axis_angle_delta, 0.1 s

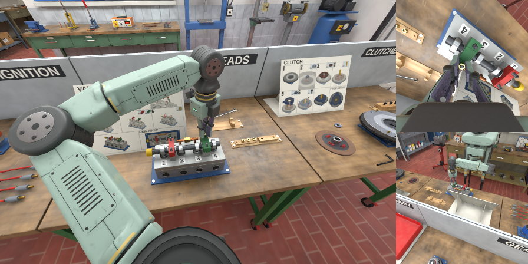R 627 -106 158, 1 0 -100, -54 84 -1, 12. Base. Head -10 44. Camera 237 -14 545, 71 -12 -69, -17 -98 0

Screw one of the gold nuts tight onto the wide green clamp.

position: 0.1 0.0 0.0; rotation: 0.00 0.00 -1.00 30.5; gripper: 0.0
base: 0.0 0.0 0.0
head: 0.1 -0.1
